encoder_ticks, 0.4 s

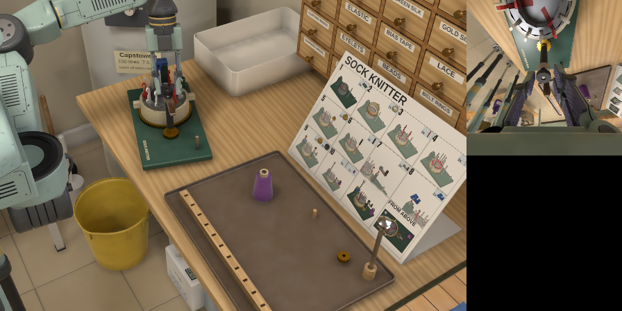R joints -88 111 84 88 52 101 -76, 605 278 177, -11 -29 -95, 94 -34 0, 33. Torso joints 608. Base. Camera 195 -811 1016, 35 64 -68, 88 -47 2
1049,3309,3001,3053,2638,3202,1184,33,608,0,0,2048

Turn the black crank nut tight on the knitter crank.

1026,3318,2970,3133,2714,3167,1143,33,609,0,0,2048
